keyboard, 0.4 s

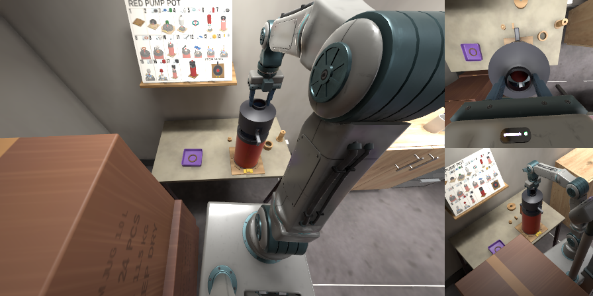R 149 378 497, 0 100 -1, 100 0 7, 58. Base. Head 2 54. Camera 1512, 0 81 58, 100 0 0

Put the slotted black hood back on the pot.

> f10 x12
